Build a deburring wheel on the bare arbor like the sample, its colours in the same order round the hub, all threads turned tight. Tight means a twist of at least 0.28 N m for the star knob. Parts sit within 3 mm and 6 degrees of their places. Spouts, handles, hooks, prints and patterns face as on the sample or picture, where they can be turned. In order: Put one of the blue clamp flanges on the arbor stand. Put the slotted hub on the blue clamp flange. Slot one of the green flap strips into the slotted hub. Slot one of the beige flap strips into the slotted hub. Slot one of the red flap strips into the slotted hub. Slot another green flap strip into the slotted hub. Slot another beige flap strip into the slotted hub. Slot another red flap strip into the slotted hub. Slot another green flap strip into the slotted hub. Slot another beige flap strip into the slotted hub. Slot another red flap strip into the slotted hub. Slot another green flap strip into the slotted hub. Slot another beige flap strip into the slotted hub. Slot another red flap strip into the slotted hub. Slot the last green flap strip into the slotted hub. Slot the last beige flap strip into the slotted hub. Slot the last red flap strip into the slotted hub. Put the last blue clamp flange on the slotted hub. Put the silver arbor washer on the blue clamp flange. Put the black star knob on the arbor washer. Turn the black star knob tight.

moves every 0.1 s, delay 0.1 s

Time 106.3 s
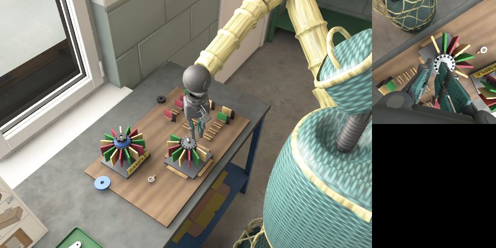C547 R508720452501600500400501494015e588621531

R474509544501552500500e503491494
R473516544501552500500e497493492
R473521544501552500500e492494492
R474526543501552501500e487497491
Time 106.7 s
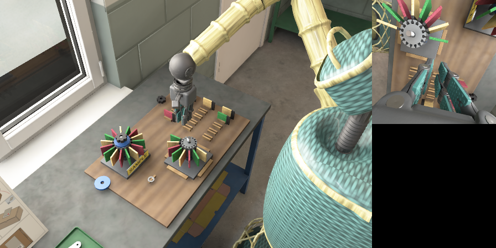C547 R496723471501600500425501566015e590618529

R474528544501552501500e483498491
R474529544501552500500e480500490
R474527543501552500500e478501489
R476522540501548500500e478501488
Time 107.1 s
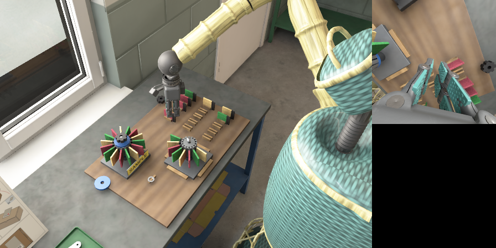C547 R485735490501600499492501600015e583618526

R479515536501543500500e481500489
R485509524501530500500e487500492
R492505513501517501500
R497502505
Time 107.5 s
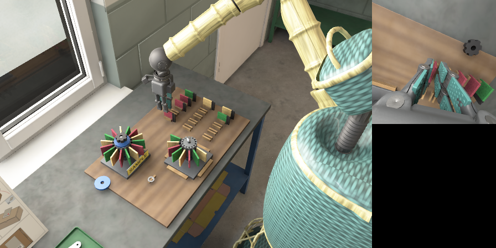C547 R476741505501600499551500586015e576619522

hold
hold
R500503499501500500500
R500508499
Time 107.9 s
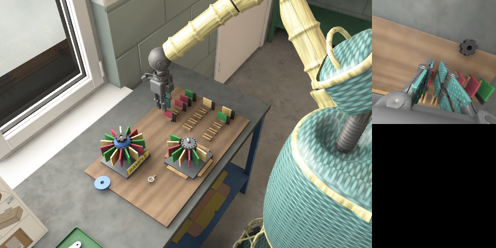C547 R475742506500600500556500583015e575619522

R499515499
R499521499
R500518500
R500511500
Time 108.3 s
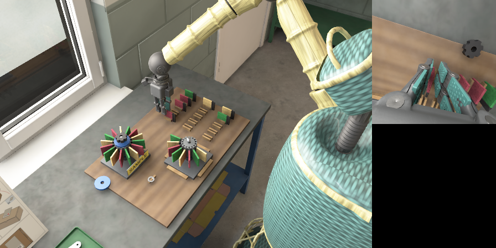C547 R475748506500600501556500583015e572620521

R500504499
Re501501502
hold
R501499500500500500485
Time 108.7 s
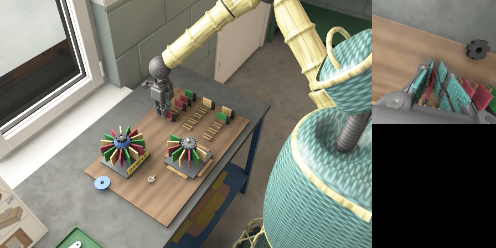C547 R475751506500600501556500583015e571621521

R500500500
hold
hold
hold
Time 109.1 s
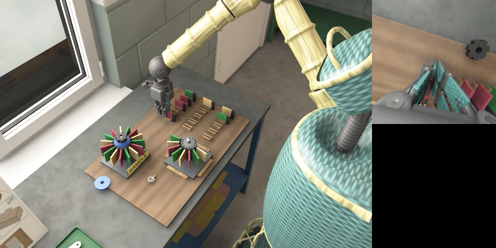C547 R475751506500600501556500583006e571622522

hold
R500492500
R501482499
R503466495500494500500e517487500
R507454490501485500500e525485502
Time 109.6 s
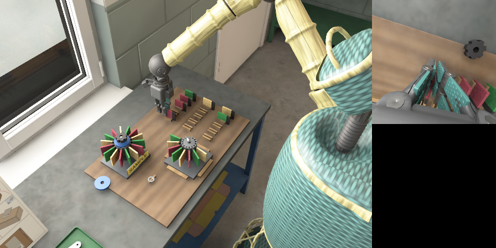C547 R475747506500600501556500583006e572620521

R514448481500470500500e532486506
R520449471500457500500e536490510
R524459465500448499500e532498514
R526472464500444499500e525505516
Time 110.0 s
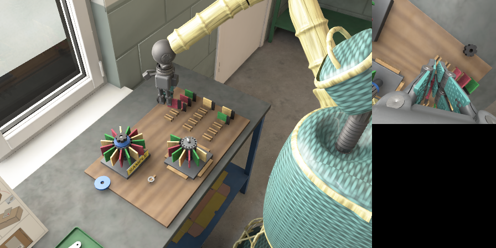C547 R481727498499600501518499598006e585614523

R526486464500444499500e517510517
R526496463500444499500e511513517
R526501463500444499500e507515516
R526501463499443499500e504516515
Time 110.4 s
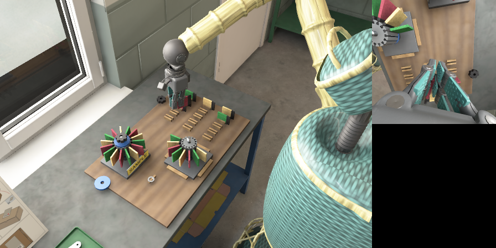C547 R492719483499600502440498580006e594617530

R526500463499443499500e502516514
R526500463500444499500e499516512
R526501463500444499500e496516510
R526500463500444499500e494515508
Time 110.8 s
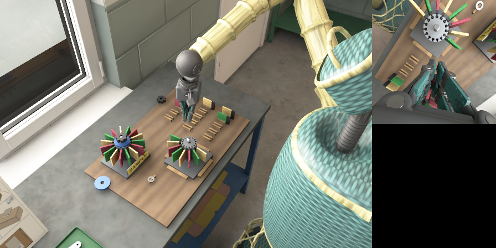C547 R504719467499600502400499508006e595623535

R526500463500444499500e491514507
R526501463499444499500e488514506
R524501465499447499500e486513504
R522501468500452499500e485512502
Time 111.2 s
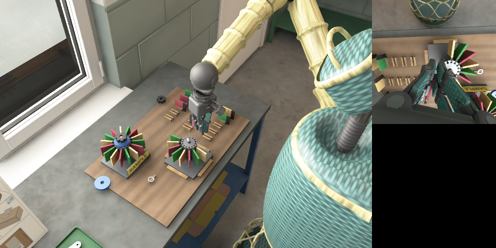C547 R515719451499600502427500432006e592628538

R516500477500466499500
R509500487499481499500
R503502495499492499500
R500504499
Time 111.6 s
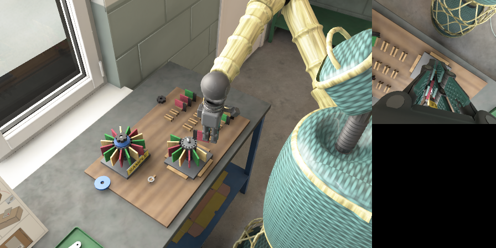C547 R522719441499600501471501404006e587632538

hold
hold
hold
hold
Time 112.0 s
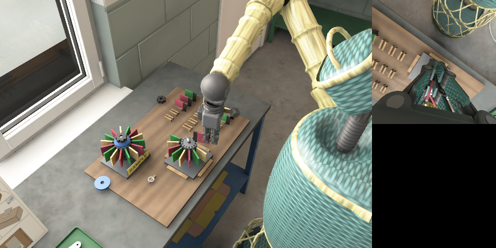C547 R522720441499600501473501404006e586632538

R500501499
R502502499500501500500
R503504499500502500500
R503505499501502499500
R502505498
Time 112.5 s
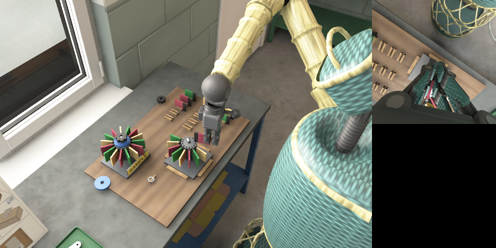C547 R523722441500600501471501404006e586632538

R501505498
R501505500500501500500
R500506500
R500506499
